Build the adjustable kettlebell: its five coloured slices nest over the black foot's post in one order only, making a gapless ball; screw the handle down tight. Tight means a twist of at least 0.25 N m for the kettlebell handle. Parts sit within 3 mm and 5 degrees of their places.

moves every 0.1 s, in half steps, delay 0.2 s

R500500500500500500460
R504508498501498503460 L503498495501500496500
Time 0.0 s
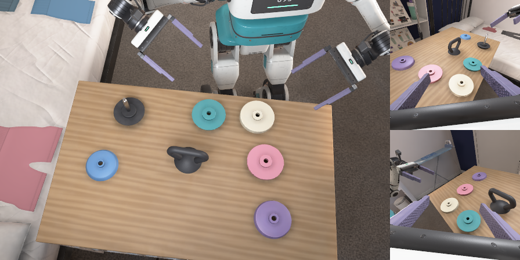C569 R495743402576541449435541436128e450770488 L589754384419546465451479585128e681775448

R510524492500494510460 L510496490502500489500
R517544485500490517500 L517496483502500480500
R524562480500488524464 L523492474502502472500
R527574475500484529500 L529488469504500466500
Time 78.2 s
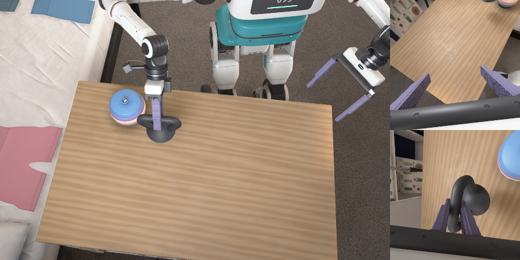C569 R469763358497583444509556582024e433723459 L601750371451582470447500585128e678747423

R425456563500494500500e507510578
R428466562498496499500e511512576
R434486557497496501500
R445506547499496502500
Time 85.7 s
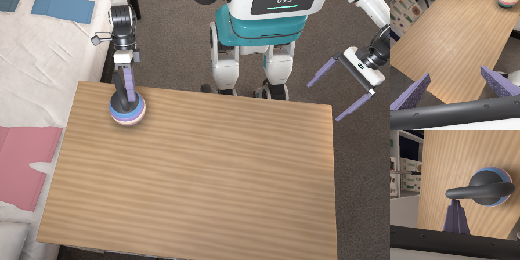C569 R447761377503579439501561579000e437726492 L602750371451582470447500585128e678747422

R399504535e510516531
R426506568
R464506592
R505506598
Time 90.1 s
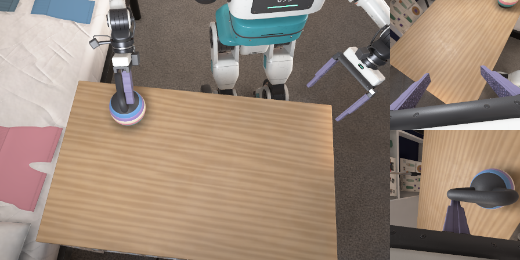C569 R446762376503580440501560580000e436723491 L602750371451582470447500585128e678747423

R410504550e514510543
R443506580e528518568
R480504596e537516584
R521504597e545512587
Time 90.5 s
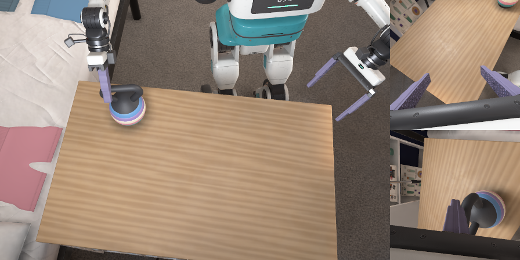C569 R428762380503579439501561579000e437724492 L602750371451582470447500585128e678747423

R558502579e548508579
R584500548e538504558
R592500517e520500531
R581500492e498496499
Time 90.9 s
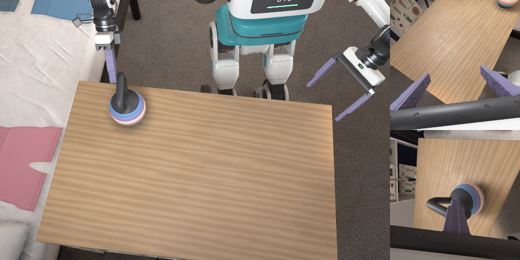C569 R434763398502579439501561579000e446727510 L601750371451582470447500585128e678747423

R556500478
R538500473
R524500475
R516500480
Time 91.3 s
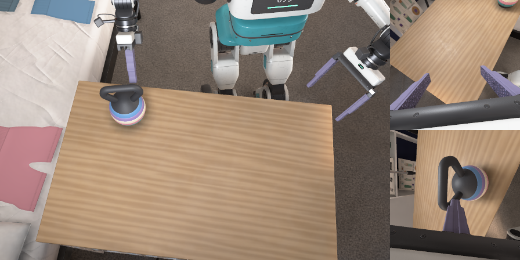C569 R449763396502579439501561579000e447726512 L602750371451582470447500585128e678747423

R511500481
R506500485
R505500486
R505500489
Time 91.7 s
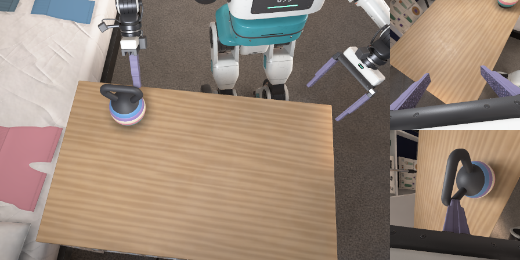C569 R452763392502579439501561579000e444724507 L602750371451582470447500585128e678747422

hold
hold
R507496505
R506488519
R503468538
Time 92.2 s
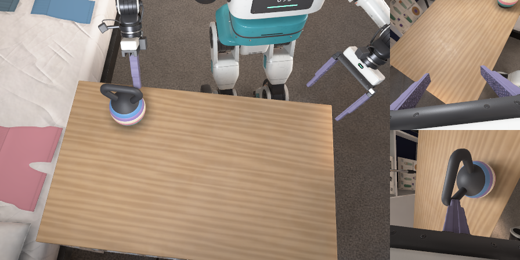C569 R452763392502580440502560580000e443723505 L601749371451582470447500585128e678747422

R498450549e522510535
R497440557e524516536
R497438561500500500540e524518531
R497440564500500500540e518532520
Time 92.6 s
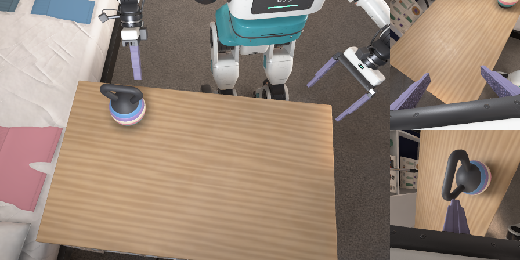C569 R453756399502579439501561579000e447725512 L602750371451582470447500585128e678747423

R498448559501500498540e507542505
R497464544501500498540e497542491
R497476529501500498540e491532482
R500488514503500499540e490516486
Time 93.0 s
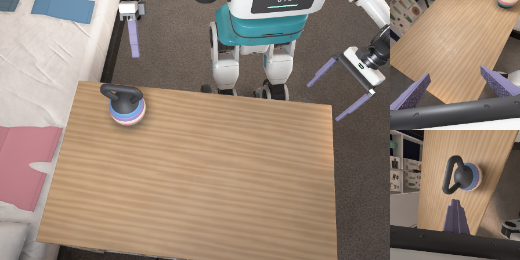C569 R453743412502579438501562579000e451731516 L602750371451582470447500585128e678747423

R499496504502500501530
hold
hold
hold
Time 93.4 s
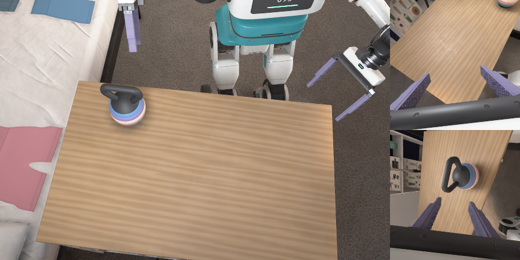C569 R452740416502579439502561579070e450736514 L602750371451582470447500585128e678747423

hold
hold
hold
hold
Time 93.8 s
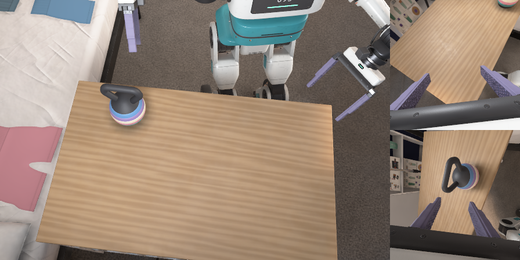C569 R452740416502579439501561579070e450736514 L602750371451582470447500585128e678747423

hold
hold
hold
hold
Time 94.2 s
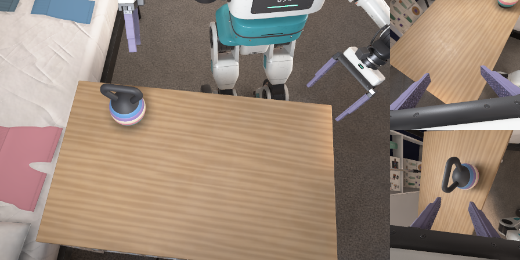C569 R452740416502579439501561579070e450736514 L602750371451582470447500585128e678747423

done
